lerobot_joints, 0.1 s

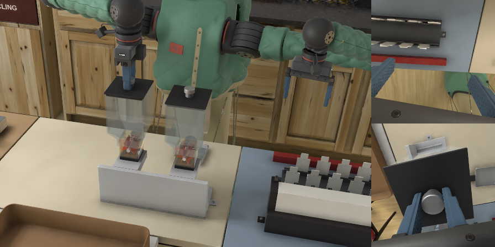R joints 118 13 -96 72 -65 98 -40, 833 91 385, 1 0 -100, -99 -17 -1, 28. L joints 130 82 -103 113 106 -112 34, 572 550 313, 0 0 -100, 0 -100 0, 110. Torso joints 496. Camera 1925 662 1012, -80 -29 -53, -36 93 4
{"right_j1.pos": 117.8, "right_j2.pos": 12.6, "right_j3.pos": -96.1, "right_j4.pos": 72.3, "right_j5.pos": -64.7, "right_j6.pos": 97.6, "right_j7.pos": -39.8, "right_grip.pos": 26, "left_j1.pos": 130.1, "left_j2.pos": 81.8, "left_j3.pos": -103.1, "left_j4.pos": 113.3, "left_j5.pos": 106.0, "left_j6.pos": -111.8, "left_j7.pos": 34.0, "left_grip.pos": 100, "t1.pos": 495.8}

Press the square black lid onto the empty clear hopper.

{"right_j1.pos": 117.6, "right_j2.pos": 12.6, "right_j3.pos": -96.2, "right_j4.pos": 72.4, "right_j5.pos": -64.8, "right_j6.pos": 97.5, "right_j7.pos": -39.8, "right_grip.pos": 0, "left_j1.pos": 130.1, "left_j2.pos": 81.8, "left_j3.pos": -103.1, "left_j4.pos": 113.3, "left_j5.pos": 106.0, "left_j6.pos": -111.8, "left_j7.pos": 34.0, "left_grip.pos": 100, "t1.pos": 495.8}
